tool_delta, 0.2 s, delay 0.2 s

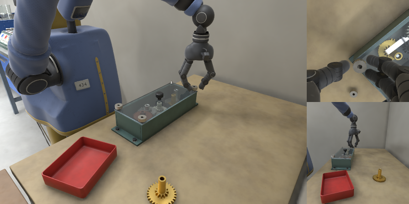R 175 357 798, 0 100 -1, -100 -1 -7, 30, tips 0 -27 176, 15 26 178, -15 26 178. Base. Camera 1283, 0 48 88, 100 0 0

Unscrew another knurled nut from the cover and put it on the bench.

R502502499499500599501t500501500i500500500m500500500 B500500500
